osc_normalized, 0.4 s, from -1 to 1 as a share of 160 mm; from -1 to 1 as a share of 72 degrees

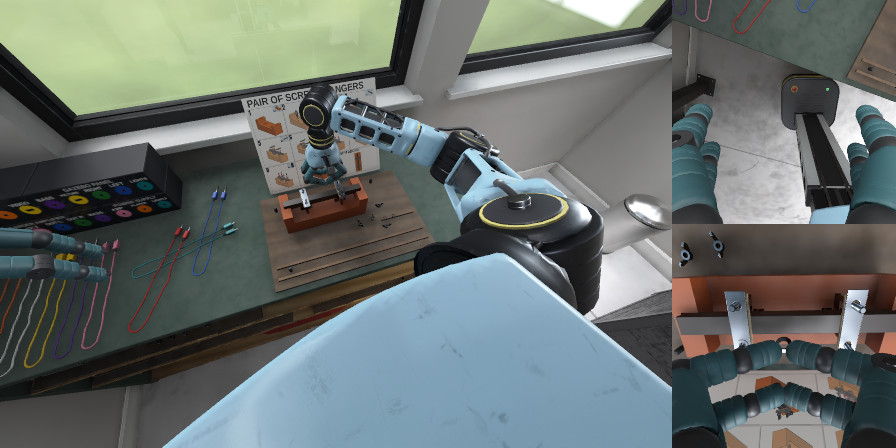R 487 -277 143, -1 0 -100, 32 95 0, 2, tips 19 -9 109, 19 9 109, -19 6 108, -19 -6 107. L 361 199 379, 0 0 -100, 0 -100 0, 112, tips 19 66 131, 19 -66 131, -19 -66 131, -19 66 131. Base. Head -36 58. Camera 109 -41 631, 42 -31 -85, -59 -81 0

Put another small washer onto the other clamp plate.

[0.166, 0.210, 0.007, 0.000, 0.000, 0.000, 1.00, 0.000, 0.000, 0.000, 0.000, 0.000, 0.000, 0.000, 0.000, 0.000, 0.000, 0.000, 0.000, 0.000, 0.003, -0.001, 0.000, 0.000, 0.000, -1.00, 0.000, 0.000, 0.000, 0.000, 0.000, 0.000, 0.000, 0.000, 0.000, 0.000, 0.000, 0.000, 0.000, 0.000, 0.000, 0.000, 0.000]
